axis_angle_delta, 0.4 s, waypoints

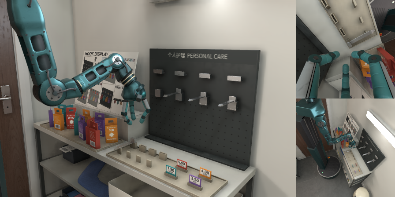R 433 127 127, 6 10 -99, -89 45 -1, 37, tips 0 -27 152, 23 13 152, -23 13 152. Base. Camera 265 -838 427, 22 95 -21, 97 -23 0

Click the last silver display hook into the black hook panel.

position: -2.3 -1.9 -4.0; rotation: -0.90 -0.10 0.42 3.4; gripper: 3.7; thumb: 0.0 0.0 0.0; index: 0.0 0.0 0.0; middle: 0.0 0.0 0.0
